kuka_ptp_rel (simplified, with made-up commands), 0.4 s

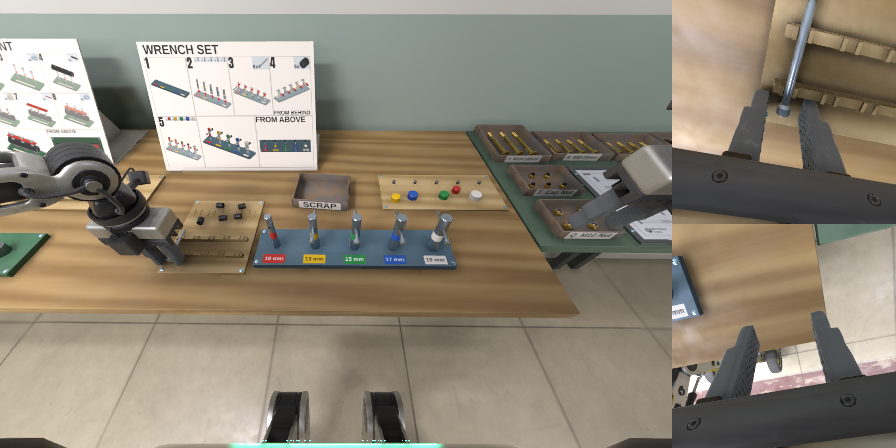R joints 137 93 -124 126 -90 92 -146, 347 -378 165, 21 0 -98, -1 -100 0, 44. L joints 97 72 -115 115 -96 73 -137, 371 327 23, 0 0 -100, -2 -100 0, 26. Torso joints 360. Base. Head 0 50. Camera 117 0 429, 64 0 -77, 0 -100 0

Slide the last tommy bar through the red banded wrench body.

L: GRIP(0.4)
